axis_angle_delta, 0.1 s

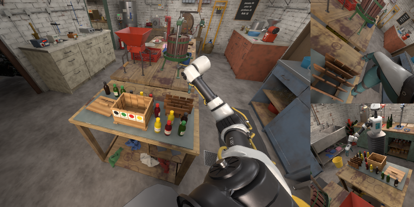R 470 -611 237, 0 0 -100, 65 -76 0, 96, tips 15 -12 123, 24 105 124, 6 106 125, -10 40 66, -21 39 60. Base. Head -35 40. Camera 76 -54 664, 61 -43 -67, -57 -82 1

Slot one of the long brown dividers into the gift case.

position: 0.3 0.0 -0.3; gripper: 8.5; thumb: 0.0 1.2 0.1; index: 0.0 -1.5 0.1; middle: 0.0 -1.2 0.0; ring: 0.1 0.0 0.0; little: 0.0 0.0 0.0
base: 0.0 0.0 0.0
